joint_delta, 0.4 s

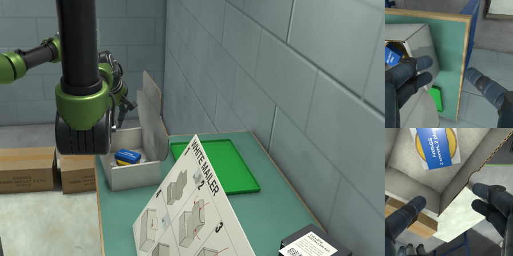R joints -41 -4 100 -20 -60 -137, 416 46 952, -1 13 -99, -100 -9 0, 57, tips 0 -38 146, 12 37 147, -12 36 147. L joints 3 -3 97 -4 -65 -130, 501 190 942, 3 -42 -91, 70 65 -29, 40, tips 0 29 145, 12 -28 146, -12 -28 147. Torso joints 814. Base. Camera -402 -789 1585, 73 49 -47, 58 -81 6

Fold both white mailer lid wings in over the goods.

R502502497502501498501t500500500i500500500m500500500 L499503495499501502499t500500500i500500500m500500500 B484586375
